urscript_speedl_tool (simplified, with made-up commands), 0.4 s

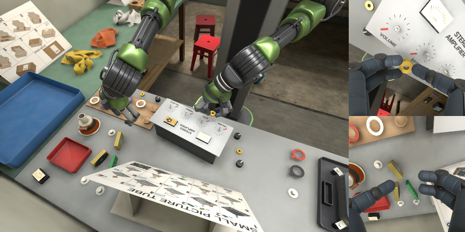R -200 534 378, 0 100 0, 85 0 -53, 34, tips 0 -26 129, 12 25 131, -12 25 130. L 119 549 397, 0 100 0, -100 0 -8, 13, tips 0 16 129, 12 -14 131, -12 -14 131. Base. Camera 703, -3 81 58, 100 4 0

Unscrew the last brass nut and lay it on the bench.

right: speedl(in_tool([0.001, 0.001, -0.001, 0.00, 0.00, 0.00]), a=5)
right: rq_move(187)
right: set_thumb([0.000, 0.000, 0.000])
right: set_index([0.000, 0.000, 0.000])
right: set_middle([0.000, 0.000, 0.000])
left: speedl(in_tool([-0.042, -0.198, 0.061, 0.00, 0.02, -0.11]), a=5)
left: rq_move(255)
left: set_thumb([0.000, 0.002, 0.002])
left: set_index([0.000, 0.003, -0.001])
left: set_middle([0.000, 0.000, 0.000])
set_base([0.000, 0.000, 0.000])
